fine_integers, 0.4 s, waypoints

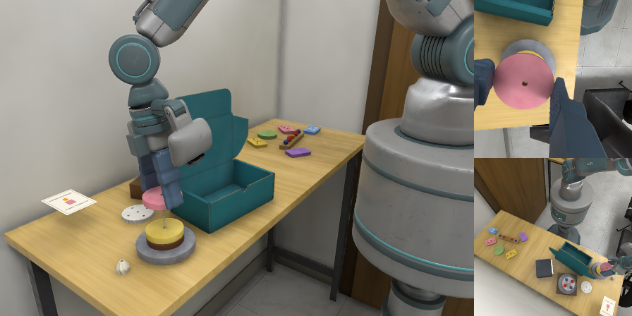R 271 509 123, -14 -11 -98, -99 2 14, 72. Camera -242 799 434, 70 -61 -37, -65 -76 1
27057,50929,12346,20832,-21074,-247,7223

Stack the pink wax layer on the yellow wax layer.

26998,50834,10277,20830,-21072,-241,6749
